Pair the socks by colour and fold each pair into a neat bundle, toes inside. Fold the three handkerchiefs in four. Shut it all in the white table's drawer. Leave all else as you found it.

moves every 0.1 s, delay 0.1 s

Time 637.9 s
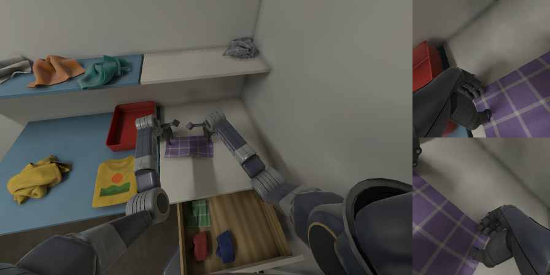C552 R501667374502599487482513598033t515523624i521571626m504570625r487571621l473574610e548622290 L451667370514598487509486401031t515476624i521430625m504431625r487429622l473427609e458619274 E490552

hold
L500502499
Lm499499500
Ri500503500
Lm500498501
hold
Ri499503500 Lm500497501
hold
R500503499 L499502499
R500503501499501500500 L499502501m500497502
R501503502 L499502503500500500500
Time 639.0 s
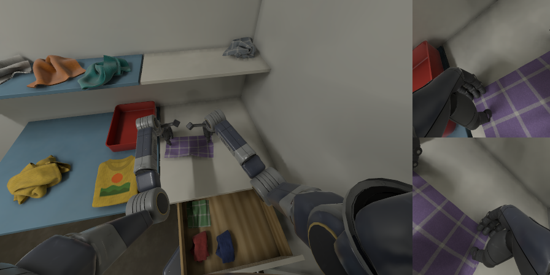C552 R501667374502599487482513598033t515523624i521571625m504570625r487571621l473574610e548622290 L451667370514598487509486401031t515477624i521430625m504431624r487429622l473427609e458619274 E490552

R501503503499501501500i500503501 L499502506m500496502
R500503504499502501500 L498502507m500494502
R500503505m500501501 L498502507
R499503505499502501500 L498502507500500501500m500493502
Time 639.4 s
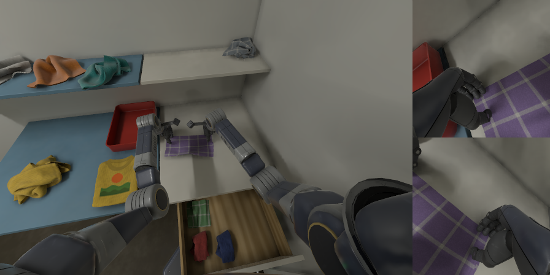C552 R501668376500599486483514598032t515523624i521569625m504570625r487571621l473574610e548621292 L451667373514598488509486401030t515477624i521430625m504433624r487429622l473427609e458617277 E490552

R499504505499502501500i500505501m500502501 L499503507
R500504504499502501500 L499503507m499493503
R500504504i501506501 L498503507
R500504504499501501500m500504501 L498503506499500500500m499492503
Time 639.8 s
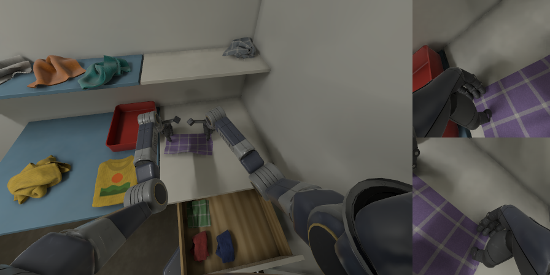C552 R500668379498599486486514598031t515523624i521569625m504568625r487571621l473574610e547620294 L451668376513598488509487401031t515477624i521430625m504432624r487429622l473427609e457615280 E490552

R500504503i501506502 L498503504
R500504501499501500500i500506502m500505502 L499503502m500491503
R500504500i500507502 L499503500500500500500m500491503
Ri500507501 Lm500490503
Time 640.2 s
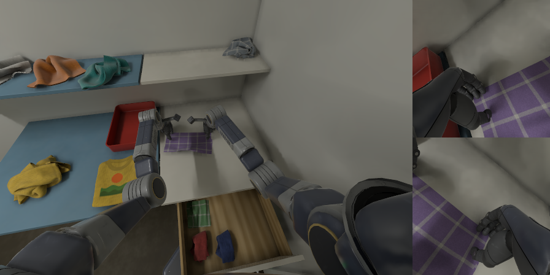C552 R500667381497599486487514598032t515523624i521569626m504570625r487571621l473574610e546619295 L450667379512598488509486401031t515477624i521430625m504432625r487429622l473427609e456612282 E490552

hold
hold
R500505498500501500500i500506500 L500504498500501500500
R500506498503502500500 L500505498502502501500
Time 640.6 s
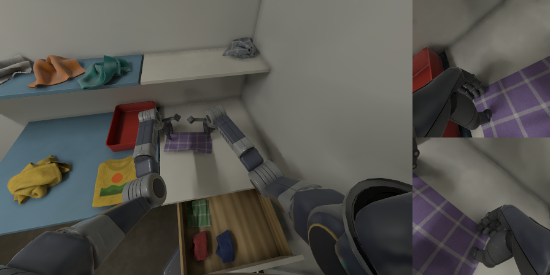C552 R500667381496599486488514598033t515523624i521571626m504570625r487571621l473574610e546619295 L450667380512599488509487401032t515477624i521430625m504430625r487429622l473427609e456613282 E490552

R500506498504502500500 L499505497504502501500
R500506497504501500500m500504501 L499505496505502501500
R500505497505501500500i500503500 L499505497505501501500
R500505497505502500500 L499505498504501501500
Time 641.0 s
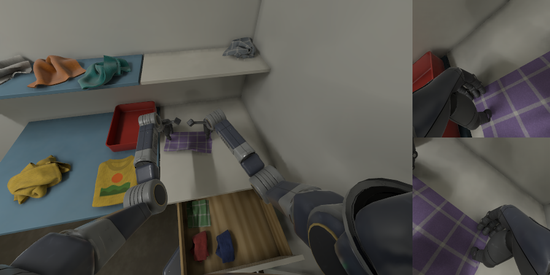C552 R500668381496600493490506599034t515523624i521573626m504570625r487571621l473574610e547621292 L450668379509599495507494400032t515477624i521430625m504429625r487429622l473427609e456616279 E490552

R500505498503502500500i499501500 L499504498503502500500
R500505499501501500500 L500504498
R500504499t500505500i500497500m500500501r500496500l500495500 L500504498500500500500m499494502
Rt501514498i500493499m500497500 Lm499495502
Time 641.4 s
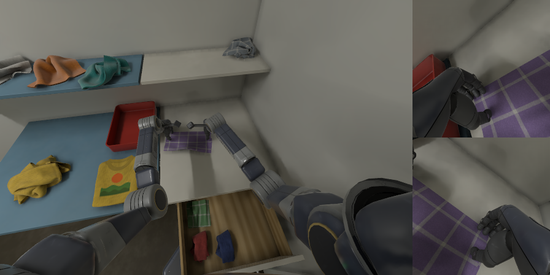C552 R500668381495600499492501600034t515523624i521573625m504570625r487571621l473573610e548623289 L450668379509600500505499400033t515477624i521430625m504428626r487429622l473427609e457618276 E490552

Rt502522494i500488497m500495499
R500504498t501515496i500490498m500495499r500497500l500497500 L499504498m499496502
Rt500504499i500496499r500496500l500496500
Rt499494502i500501501m500499501r500496500 Lm500496502
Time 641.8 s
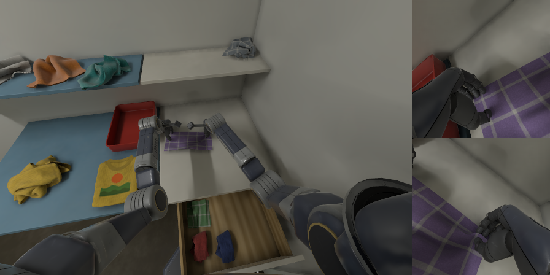C552 R500669380495600498492501600007t516542620i521562623m504565623r487566621l472568610e548623288 L450668379508600500505499400032t515477624i521430625m504428626r487429622l473427609e457618276 E490552

Rt499492503r500497500l500497499
Rt499493503i500503502m500500502r500498500 Lm500497502
Rt500495502i500503501l500498500
Rr500498500 Li500501500m500499501r500501500l500501500
Rt501508498i500496499m500497500r500498500l500498500 Lt500496501i500505500m500506500r500505500l500505500
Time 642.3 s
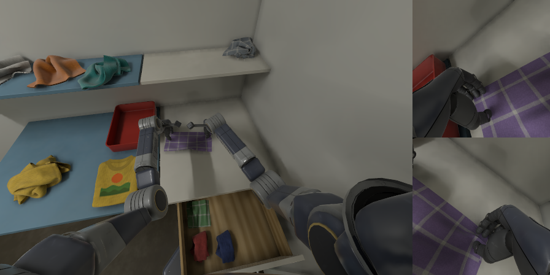C552 R500668380495600498492501600014t515535623i521563624m504564624r487562621l472564609e548623289 L450668379508600500505499400032t515477624i521430625m504428626r487429622l473427609e457618276 E490552

Rt502522491i500488496m500493498 Lm500507499
R500504498t504534482i499481493m500490496 L499504497498500499500t500496500i500505500r500505500l500505500
Rt504527485i499484494m500491497r500498500l500498500 L499504497t500494500i500505500m500505500r500505500l500505500
R500503498 Li500505500m500504501r500505500
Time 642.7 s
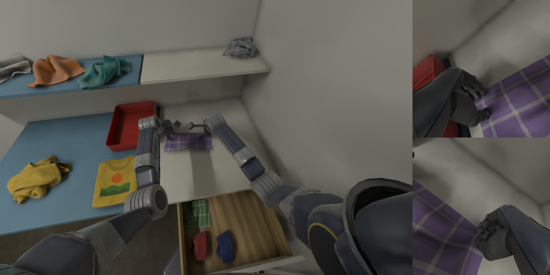C552 R500669380495600498492502600000t516545619i521558623m504558622r487560621l472562609e548623288 L450668379509600499505499400024t515473625i521435625m504435625r487434622l473432609e457618276 E490552

Rr500498500l500498500 Lt500495500i500505500m500504501r500505500l500504500
R500504498t504524486i500483494m500494498r500498500l500498500 L499504498500500500500t500494500i500505500m500504501r500505500l500504500
Rm500493498r500498500l500498500 L499504498502500500500t500494500i500505500m500504501r500505500l500504500
R500505498t504525486i499482493r500498500l500498500 L500504497503500500500t500494500i500506500m500504501r500506500l500504500
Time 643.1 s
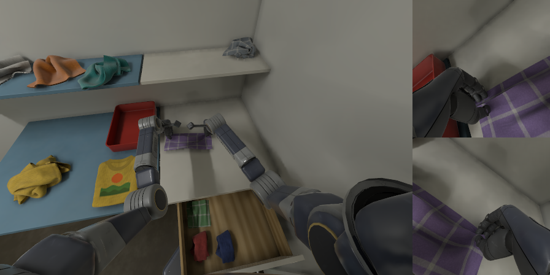C552 R500669380495600498492501600000t517546619i521559623m504555622r487558621l472559609e548623288 L450668379509600500505499400011t515467625i521442626m504441625r487441622l473438609e457618276 E490552

Rt503525486m501494498r500498500l500498500 L500505497503500500500t500493499i500506500m500505500r500506500l500504500
Ri499481493r500498500 L499505497503500500500t500493500i500506500m500506500r500506500l500504500
R500505499t504525485m501494498r500498500l500498500 L499505497503500500500t500493499i500506499m500506499r500506500l500504500
Rt504526485i500480492 Lt500493499i500506498m500506499r500506500l500504500
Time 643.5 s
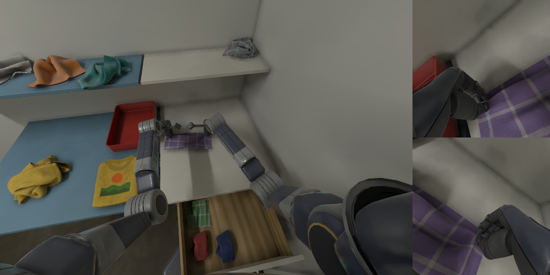C552 R500669381495600499492501600000t517547620i522559624m504554623r487555621l472557609e548623289 L450668379508600505505505400000t515462625i521448626m504446626r487448622l472443609e457620274 E490552

Ri497480492m500493498r500498500 Lt500498499m500506499l500504500
Rt503526485m500493497l501499500 Lt501488496i499508498m500502499l500506500
R499506498i495480492l501499500 Lt503472488i497515494m500506497
Ri497479491m501493497r500499500l500498500 Lt505459477i496523489m501509494
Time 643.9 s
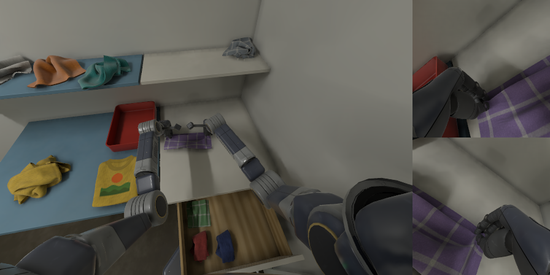C552 R500668381495600499492501600000t516549620i523559625m504553623r487553621l472556609e548623289 L450668379508599506505506400000t515462625i522449626m504451626r487453622l472448609e457621273 E490552

Lt506457475i498524488m501510494
Rt505526484i500477490m501492496r500499500 L499505498500500500500t508457475
hold
Lm501510494
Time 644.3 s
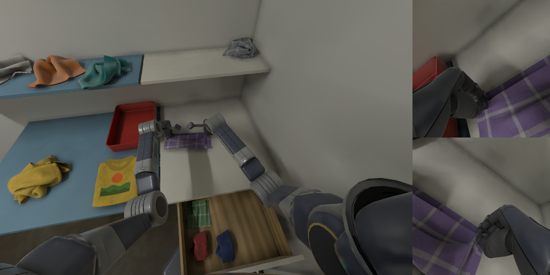C552 R500668381495600499492501600000t517550619i523559625m503553623r487552621l472554609e548623289 L450668379508599507505506400000t514459625i521450626m504451625r487453622l472451609e457621273 E490552

Ri494479491m501492497r500499500l500499500 L499504499
Li497525487
Rt504522486r500499500 Lt507458475
Rm502492496r500499500l501499500
R500504497r500499500 L499502498
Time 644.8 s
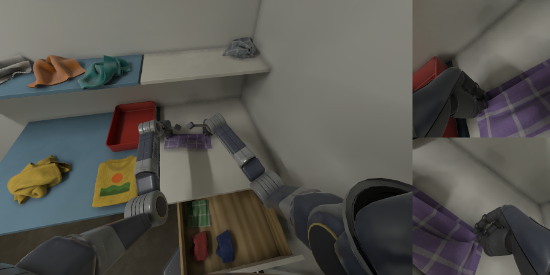C552 R500668381494600499492501600000t516553618i527556625m503552624r487551621l472553609e548623289 L450668379508599506505506400000t514458624i521449626m502451624r487454622l472451609e457621272 E490552

R500501497499500500500i492480491m501491496 L498500498499500499500
R500498497500500501500 L498496497499500498500
R501493496500501502500i492480491 L499491496499500497500
R502489495500501502500t504523486r500499500l500499500 L499488496499500498500
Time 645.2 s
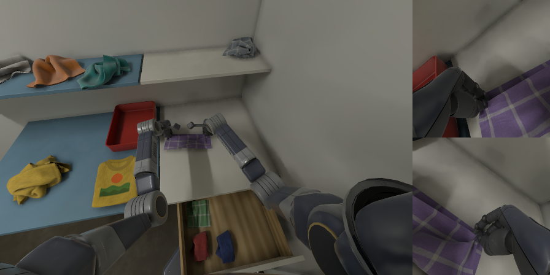C552 R500668380494600498492501600000t516554618i527555625m503552624r487550621l473552609e548624287 L450667378510599505505505400000t514457624i522449626m502451624r487454622l472451609e457621272 E490552

R502488495i493480491 L499487495498500498500
R501489494500501502500t505522485i494479490 L499488494
R501489493t505522485i494478490 L499489494499500499500
R501489492500500501500m503490496r500499500l500499500 L499489493499500498500
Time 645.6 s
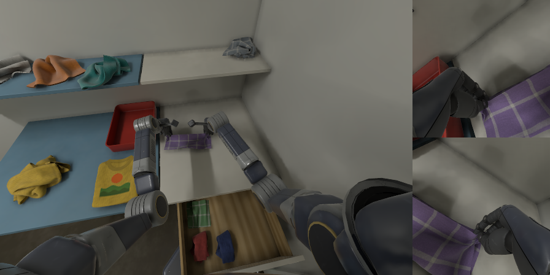C552 R500663377490599498493501600000t515555619i525557626m502552624r487549621l473551609e549625286 L451662376513599503505502400000t514457624i522449626m502451624r487454622l472451609e457620272 E490552

R501490491500500502500 L499489492
R501490491500501502500m502490495 L499490491499500499500
R501491490500501501500t504523484 L499490492
R501493490500501501500 L499492493499499499500
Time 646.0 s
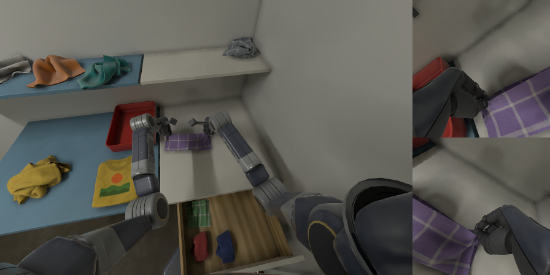C552 R501658374488599498494501600000t517555619i526556626m504552625r487548621l473550609e550626283 L451657373515599501505501400000t514457624i522449626m502451624r487454622l472451609e458621271 E490552

R501495492 L499494493
R500497495500500501500 L498496495500500499500
hold
hold
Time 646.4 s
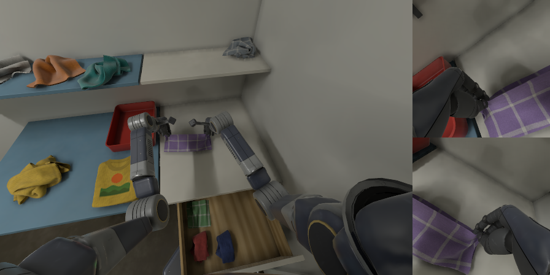C552 R501657371486599498495501600000t516555619i526556626m503552625r487548621l473550609e550627281 L451655371516599501506500400000t514457624i522449626m502451624r487454622l472451609e458622270 E490552

Lt506463479i497524488
L499500499t499498498
Lt498508500
hold
Lt499501499
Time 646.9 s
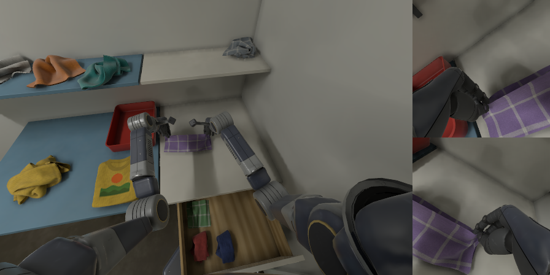C552 R501657371486599498494501600000t516555619i526556626m503552625r487548621l473550609e550627281 L451655371516599501506500400000t513464625i521455624m503455623r487454622l472451609e458622270 E490552

hold
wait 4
Lt504476494
hold
hold
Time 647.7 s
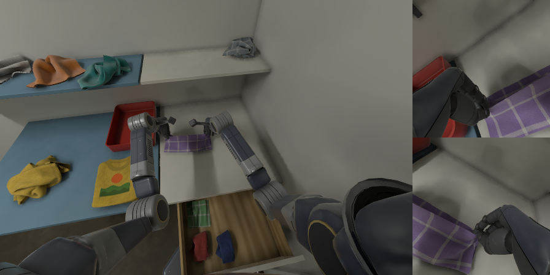C552 R501657371486599498494501600000t516555619i526556626m503552625r487548621l473550609e550627281 L451655371516599501506500400000t511472625i520463620m505460619r487454622l472451609e458622270 E490552

hold
hold
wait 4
R501498495 L499498495
R501495492500499500500 L500497492500499500500
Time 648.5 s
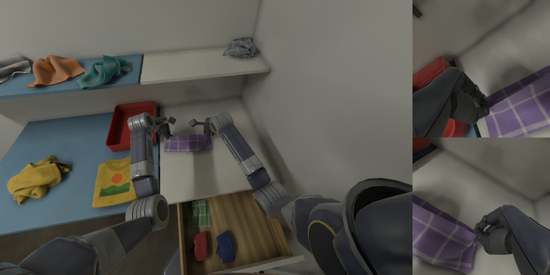C552 R501657371486599498494501600000t516555619i526556626m503552625r487548621l473550609e550627281 L451655371516599501506500400000t511470625i520462621m504459620r487454622l472451609e458622270 E490552

R502493489500498500500 L501495488
R503492487501498499500 L501494485500499501500
R503492485501498499500 L501494484500498501500
R503492483500498500500 L502495482500498500500
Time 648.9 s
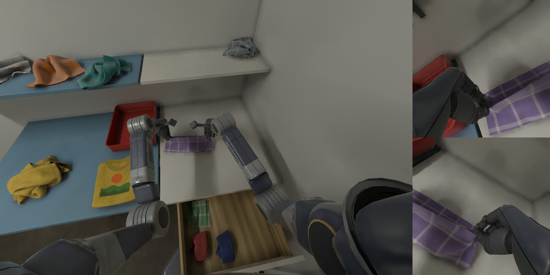C552 R502654366487599499492500600000t516555619i526556626m503552625r487548621l473550609e551629278 L452653366515599501508500400000t511470625i520462621m504459620r487454622l472451609e459624266 E490552

R503493483500498500500 L502495481500498500500
R503494483501498500500 L502495481501498500500
R503495482 L501495481
R503495482501499500500 L501495481501500500500
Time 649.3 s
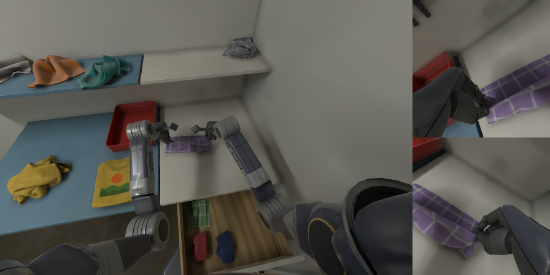C552 R503651360486599499489500599000t516555619i526556626m503552625r487548621l473550609e552631273 L454651359515599502511500401000t511470626i520462621m504459620r487454622l472451609e459627259 E490552

R503496483502499500500 L501496481502499500500
R503497483502499500500 L502497481502499500500
R503498483502499500500 L502498481502499500500
R503500483502499500500 L502500480
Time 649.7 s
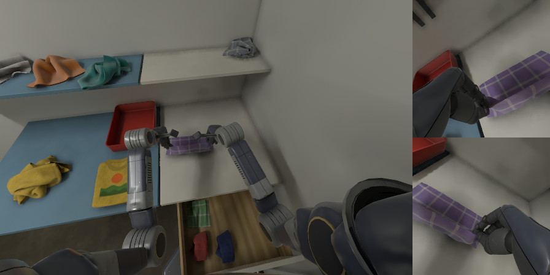C552 R504649353486599501488497599000t516555619i526556626m503552625r487548621l473550609e552633265 L455649351515599505512503401000t511470626i520462621m504459620r487454622l472451609e458631252 E490552

R503501484502498500500 L501501480501499500500
R502501484502498500500 L501501481502498500500
R502501484502498500500 L501501481502498500500
R503502483 L502502480502499500500
